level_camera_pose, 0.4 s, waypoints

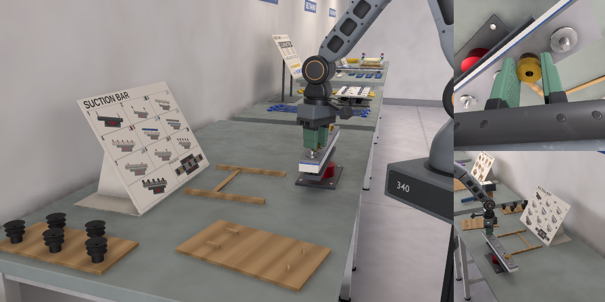R 229 278 1089, 0 100 0, -75 0 -66, 27. Base. Camera 416, 0 27 96, 100 0 0
R557570522500600500425500434027 B500500500

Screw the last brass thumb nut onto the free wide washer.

R557570522500600500400500508021
